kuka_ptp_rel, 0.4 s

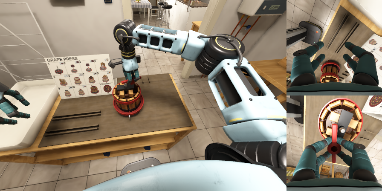R joints 102 19 -92 79 -80 93 -132, 514 -51 1113, 0 0 -100, 98 21 0, 6, tips 19 -11 130, 19 12 130, -19 12 129, -19 -12 128. L joints 110 81 -91 111 -80 106 54, 403 380 1150, 0 0 -100, 92 40 0, 50, tips 18 33 131, 19 -33 131, -19 -33 131, -19 33 130. Torso joints 769. Base. Camera 127 -17 1462, 60 -15 -79, -25 -97 0

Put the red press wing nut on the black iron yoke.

R: PTP_REL {A1 -1.29, A2 -8.42, A3 0.06, A4 -10.89, A5 -0.29, A6 -0.35, A7 -3.43}
R: GRIP(0.0)
L: GRIP(50.4)
